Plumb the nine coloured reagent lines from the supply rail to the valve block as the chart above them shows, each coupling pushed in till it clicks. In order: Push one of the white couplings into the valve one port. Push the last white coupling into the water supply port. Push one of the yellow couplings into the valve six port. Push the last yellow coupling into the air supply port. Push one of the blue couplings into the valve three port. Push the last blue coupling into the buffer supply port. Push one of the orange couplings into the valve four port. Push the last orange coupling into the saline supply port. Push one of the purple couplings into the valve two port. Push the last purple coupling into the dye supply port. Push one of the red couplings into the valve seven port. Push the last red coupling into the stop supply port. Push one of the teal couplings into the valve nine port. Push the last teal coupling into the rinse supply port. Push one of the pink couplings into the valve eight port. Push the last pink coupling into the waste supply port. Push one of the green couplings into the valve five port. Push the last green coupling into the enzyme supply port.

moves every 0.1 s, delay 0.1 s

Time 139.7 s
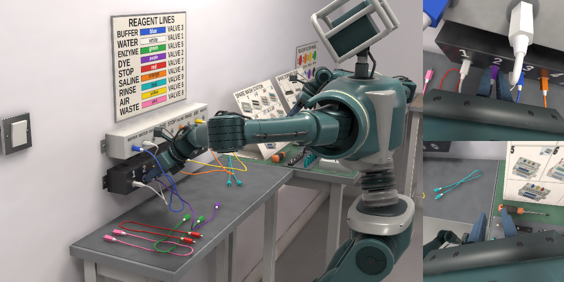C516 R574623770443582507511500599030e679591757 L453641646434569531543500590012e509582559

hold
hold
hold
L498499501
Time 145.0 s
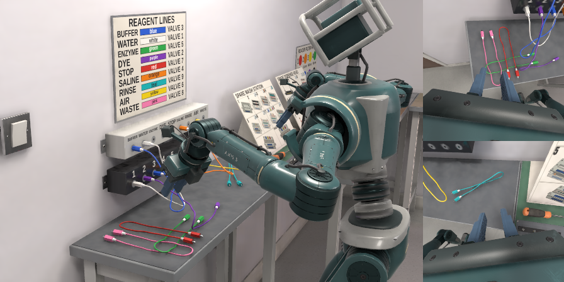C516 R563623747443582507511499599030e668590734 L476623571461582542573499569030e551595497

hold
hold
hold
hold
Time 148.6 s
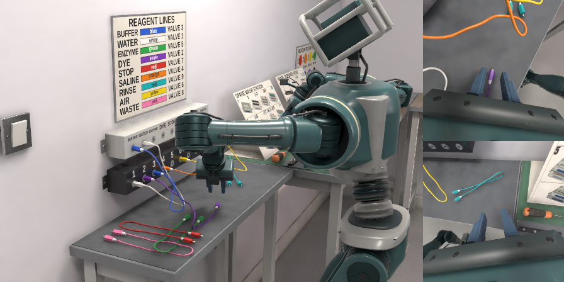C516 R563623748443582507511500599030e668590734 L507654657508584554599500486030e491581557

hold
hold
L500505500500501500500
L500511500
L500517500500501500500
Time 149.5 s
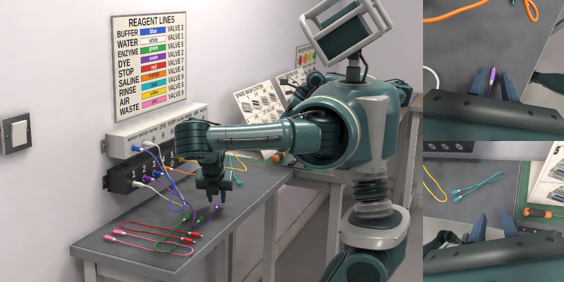C516 R563623748443582507511500599030e668590734 L507663657509584554599499485030e490586559

L500507500
L500503500
hold
hold
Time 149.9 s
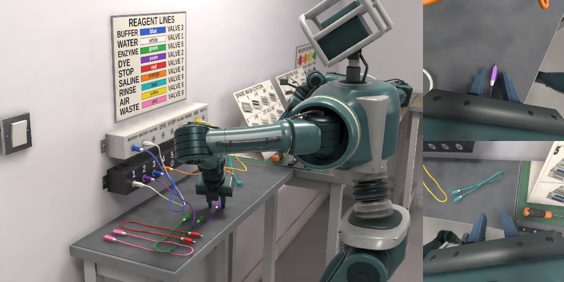C516 R563623748443582507511500599030e668590734 L507667657508584554599500484030e490589559

hold
L499500500500500500470
hold
hold
L500500500
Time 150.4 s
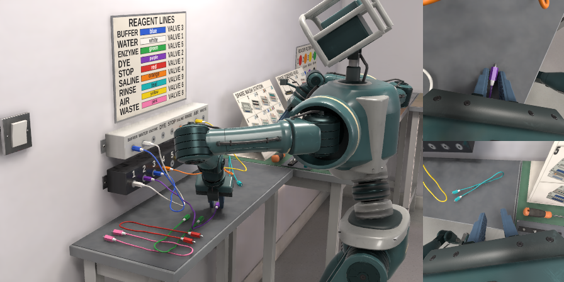C516 R563623748443582507511500599030e668590734 L507667657509584554599500484016e490589559

hold
hold
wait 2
L500497500
L500491500499499499500
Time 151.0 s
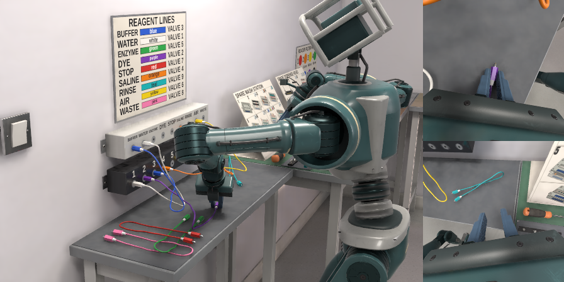C516 R563623748443582507511500599030e668590734 L507666657508584554599500484014e490588559

L500482500499498499500
L499473501499497500500
L497463501498494500500
L496455502498492499500e502473498
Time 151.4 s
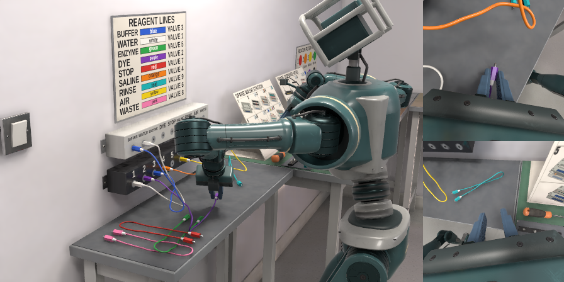C516 R563623748443582507511500599030e668590734 L506657657507585553599500488014e491585558

L494451503497490499500e503468501
L491449504496487499500
L489448504496485499500
L488447504497484500500
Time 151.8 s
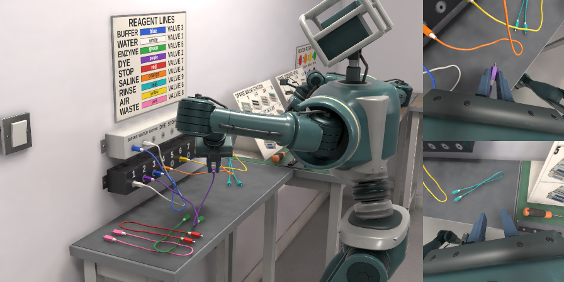C516 R563623748443582507511500599030e668590734 L503635658498587549600498506014e492572558

L487448505497483500500e507469507
L485449506498481500500e508469510
L483451506498479501500e509470512
L482455506499477501500e510472514
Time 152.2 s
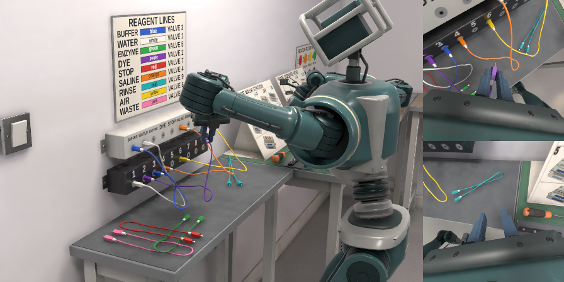C516 R563623748443582507511500599030e668589734 L496609660483589542592500538014e496555562

L481461506500474501500e511474516
L480469506501473502500e511477518
L479481507502474503500e509482519
L479492507503474504500e507487519
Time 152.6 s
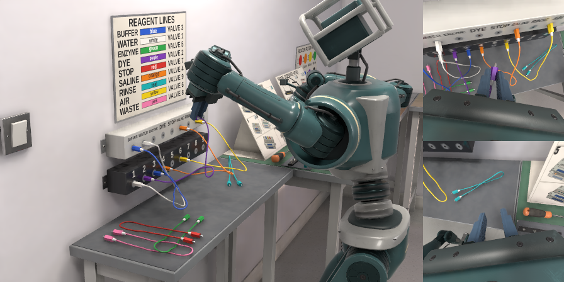C516 R563623748443582507511500599030e668590734 L488596663467588534573501568014e499547567

L481505506504477504500e504494518
L483517505503482504500e500500516
L484527506502488503500e497506515
L485531506502493501500
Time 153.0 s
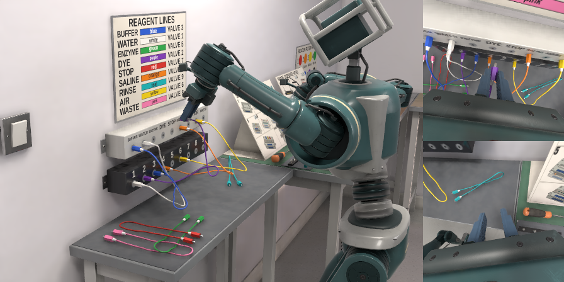C516 R563623748443582507511500599030e668590734 L480600666453584525548501587014e501544576

L487530506501497500500
L489525505
L492517504
L494509502
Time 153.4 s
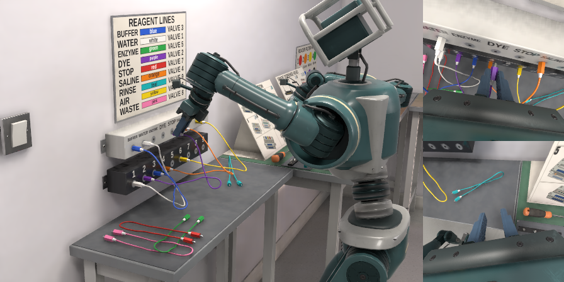C516 R563623748443582507511500599030e668590734 L474612668451584524544500590014e498550580

L497504501
hold
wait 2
L497499501500499501500
L493499502
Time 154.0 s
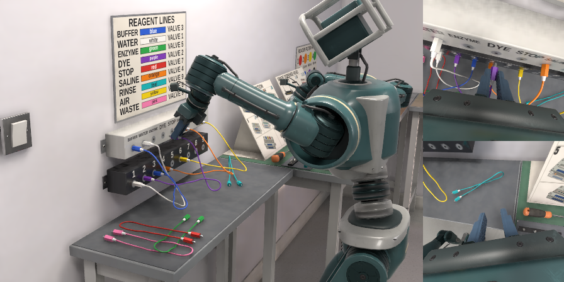C516 R563623748443582507511500599030e668590734 L473614669451584524545500590014e498551581

L491499503
L490499504501500500500
L491500504
L492500503
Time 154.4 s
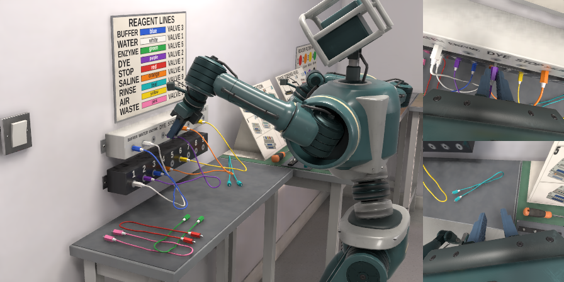C516 R563623748443582507511500599030e668590734 L470613670450583524544500590014e497552582

L492500504e501499504
L491499505
L490499505
L490499505
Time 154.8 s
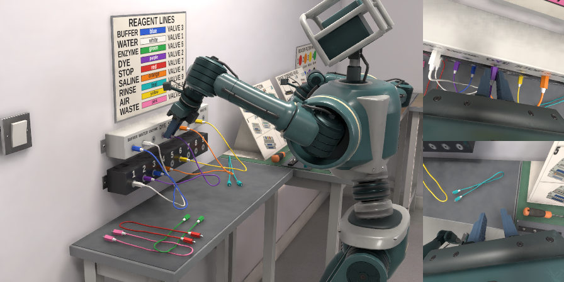C516 R563623747443582507511500599030e668590734 L468614671451584523544500590014e497553584

hold
hold
L494499503
L494499503501500502500
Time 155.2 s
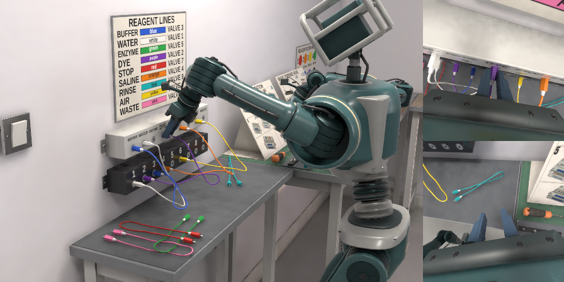C516 R563623747443582507511500599030e668590734 L466614671452584523544500590014e497553584

hold
L497499502
L501499500
hold
hold
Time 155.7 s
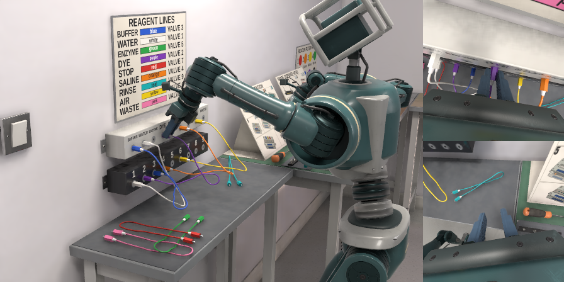C516 R563623748443582507511500599030e668590734 L466614671450584524544500590014e497553584

L501499500
hold
L501499500500500500521
hold
hold
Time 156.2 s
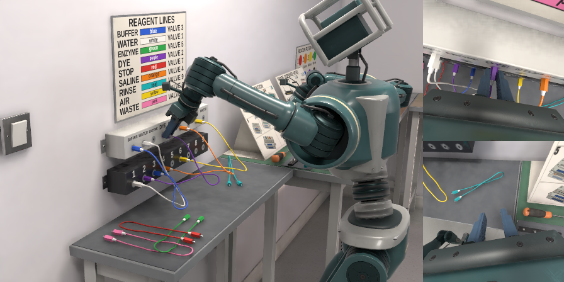C516 R563623748443582507511500599030e668590734 L466614671450583524544500590014e497553584

hold
hold
hold
hold
L502498499
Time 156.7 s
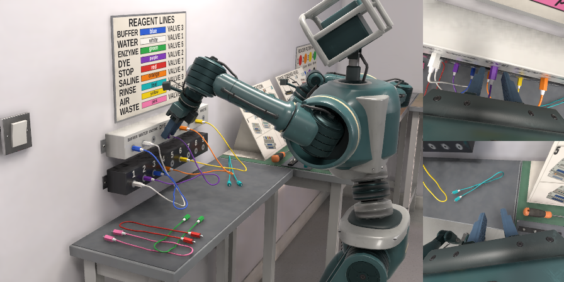C516 R563623748443582507511500599030e668590734 L467613671450583524544500590035e497553584

L504494498
L509490496
L514488493500501500500
L519486489500502500500
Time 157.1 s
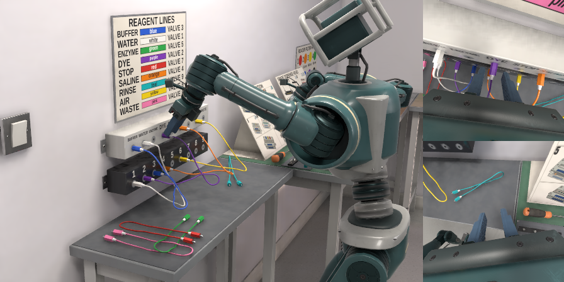C516 R563623748443582507511500599030e668590734 L470610670450583524544500590035e498551582

L522487485500504500500e504488481
L522492481500509500500e503492473
L522499478500515500500e500500465
L518506475501520500500e498508457
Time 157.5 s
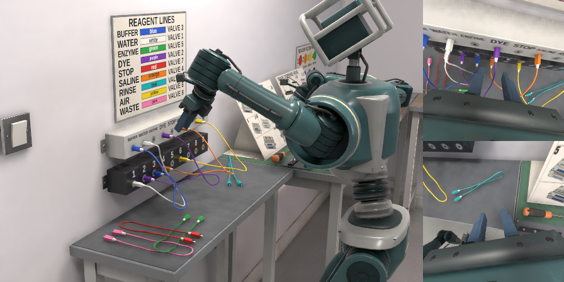C516 R563623748443582507511500599030e668590734 L479606662453583529553500585035e499547574

L515511473501524501500
L513513473501526501500
L512514473501526501500
L510514474501526501500
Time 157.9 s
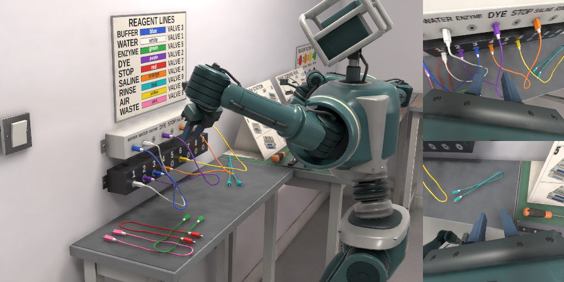C516 R563623748443582507511500599030e668590734 L486610651466582546581500559035e499553553

L509514474501527500500
L508514474501527500500
L508514475501527501500e512522468
L507514476500527501500e511519475
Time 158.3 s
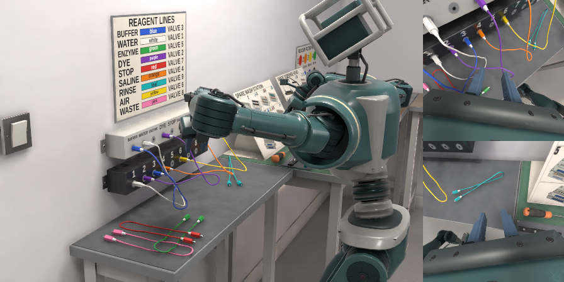C516 R563623748443582507511500599030e668590734 L490617639487581557598500522035e502565534

L505514476500527501500e510519479
L504514476501527501500e509517483
L503514476501527501500
L502514477501527501500
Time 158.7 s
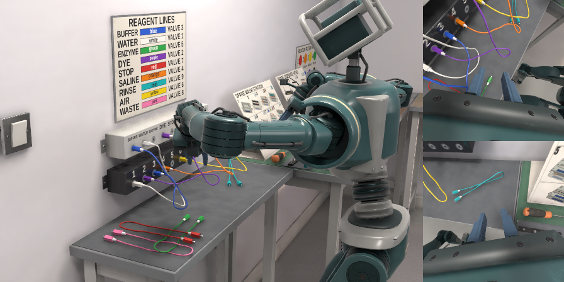C516 R563623748443582507511500599030e668589734 L492623628511580559598500481035e507574524

L502514477501527500500
L501514478500527500500
L500515478500527500500
L499514479501527500500
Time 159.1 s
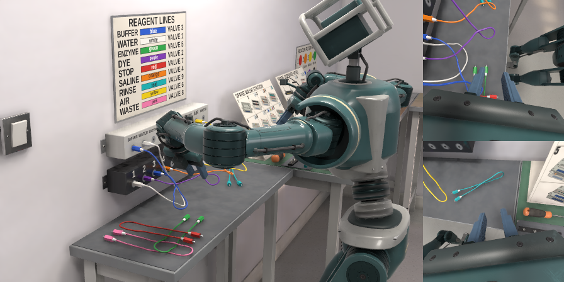C516 R563623748443582507511500599030e668589734 L493629618535579550582500443035e508579522

L498514479501527500500e491500512
L497514480500527500500
L496514480500527500500
L496515480500527500500
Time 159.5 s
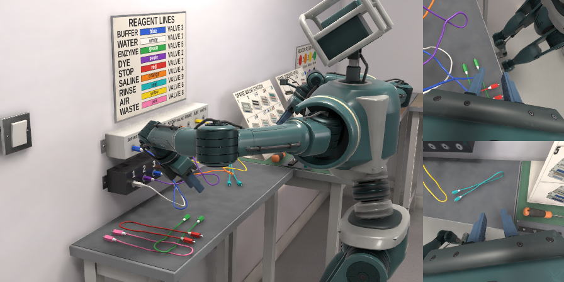C516 R563623748443582507511500599030e668590734 L492635608553578532552500414035e504580527

L494515481500527500500
L493514482500527500500
L493514482500527500500e489502520
L493516483500525500500e490503519
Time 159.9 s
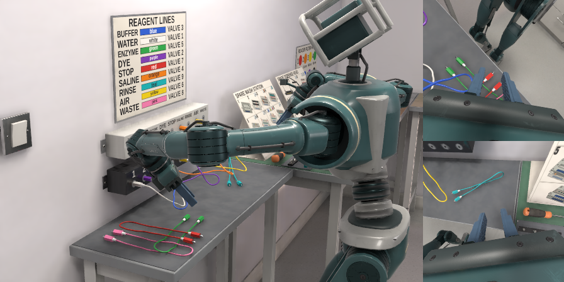C516 R563623748443582507511500599030e668590734 L489641600563577508512501401035e499582534

L493519485499521500500e492503517
L494520489499516500500e494506513
L496519493500512500500e496507510
L498516496500506500500
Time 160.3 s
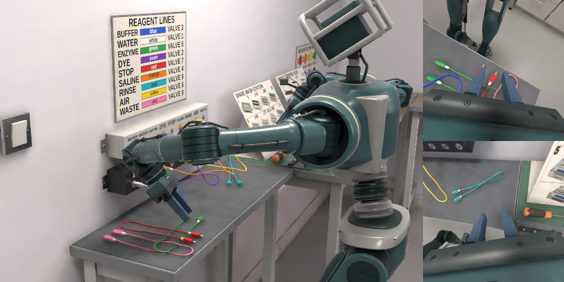C516 R563623748443582507511500599030e668590734 L486651594563577488481500402035e495585543

L499511499
L499506500500500501500
L500502500
hold
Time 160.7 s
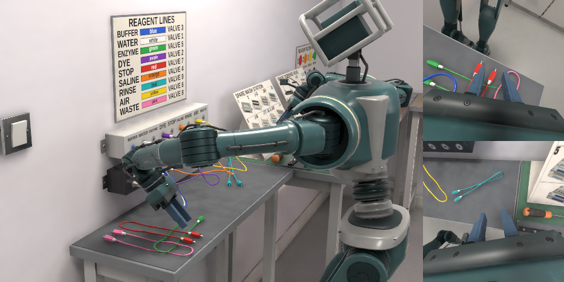C516 R563623748443582507511500599030e668590734 L486654594563577487480500402035e495586544

L500500500500500500500
L500501500
L501507499500501500500
L501515498500502500500
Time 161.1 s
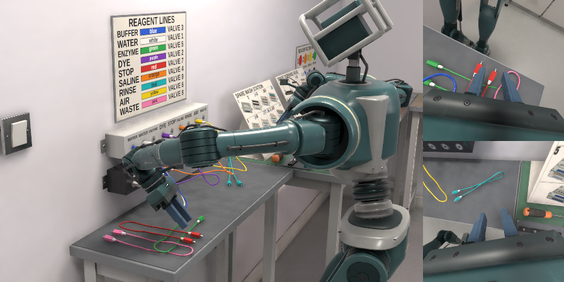C516 R563623748443582507511500599030e668590734 L486654594562577487479500402035e495586543

L501522498
L501524499499501500500
L501519499
L500512499
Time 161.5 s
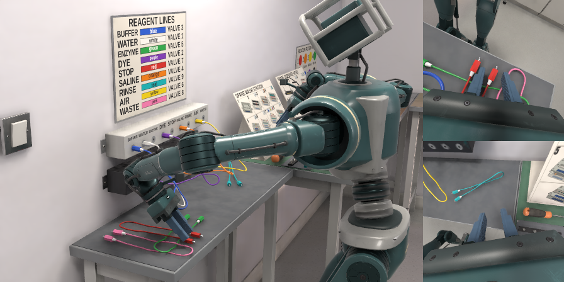C516 R563623748443582507511500599030e668590734 L487664593563577485477500403035e494590545

L500506500500500500500
L500502500
hold
hold
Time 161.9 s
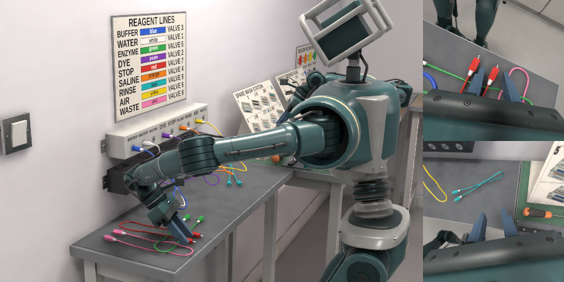C516 R563623748443582507511500599030e668590734 L487666593563576485477500403035e494592546

hold
hold
L500500500500500500466
hold
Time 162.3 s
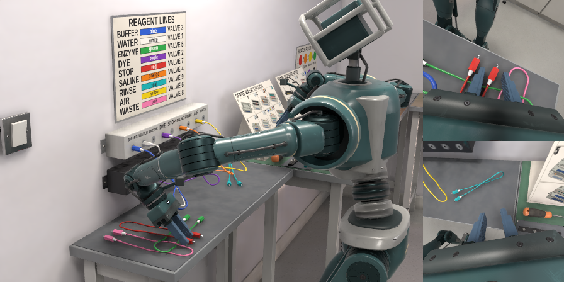C516 R563623748443582507511500599030e668590734 L487666593563576485477500403035e494592546

hold
hold
hold
hold
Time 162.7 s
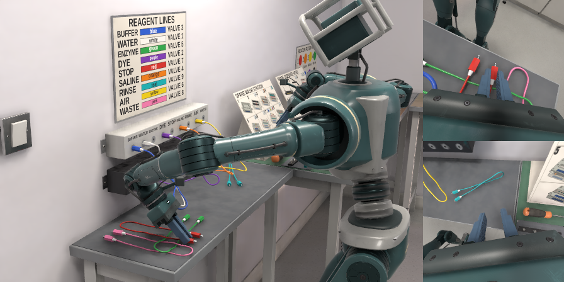C516 R563623748443582507511500599030e668590734 L487666593563576485477500403012e494592546

hold
hold
hold
hold
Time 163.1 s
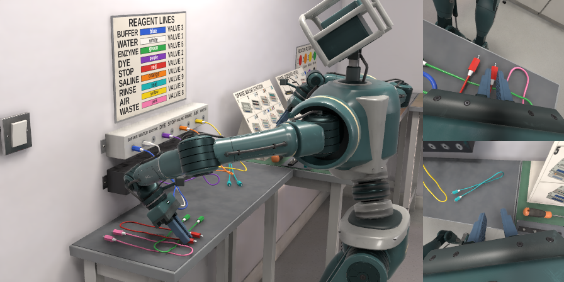C516 R563623748443582507511500599030e668590734 L487666593563576485477500403012e494592546

hold
L500499500
L500496500
L500492500500499500500
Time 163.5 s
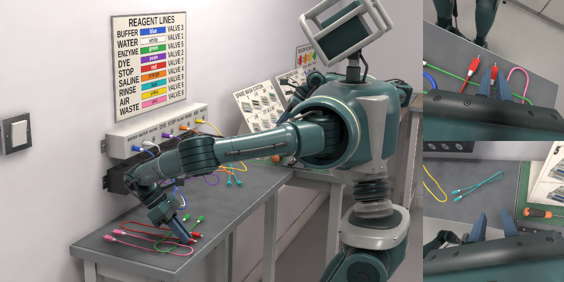C516 R563623748443582507511500599030e668590734 L487666593563576485477500403012e494592546

L501484501500496500500e502491493
L502476503500492500500e503487490
L504470508501487499500e505487486
L507469514501482499500e506489484
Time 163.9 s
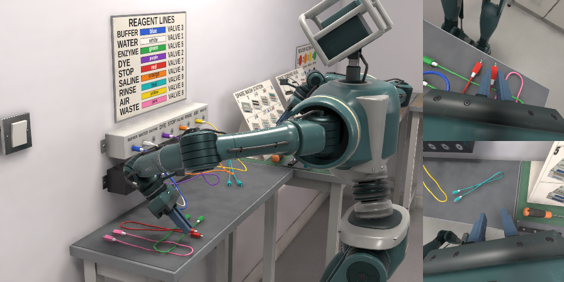C516 R563623748443582507511500599030e668590734 L487657594563577491486500401012e495588543

L510472522500478499500e507492484
L512475527500474499500e508493485
L514479530500473499500e508493485
L515481532501472499500e509494484
